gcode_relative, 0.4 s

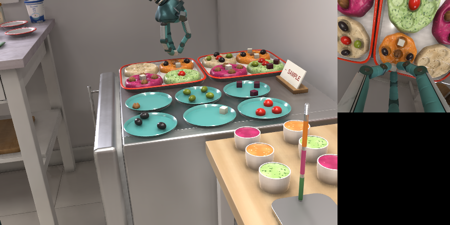R 456 468 912, 3 4 -100, -100 2 -3, 14, tips 0 -15 153, 14 8 153, -12 7 152. Base. Camera 601 -752 1235, -14 90 -41, 99 11 -8

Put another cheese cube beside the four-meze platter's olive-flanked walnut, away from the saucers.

G91 G1 X-2.8 Y5.7 Z-0.3 A0.0 B0.3 C1.1 S0.5
M100 (index) 0.3 -1.4 -0.1
M100 (middle) -0.7 0.8 0.9
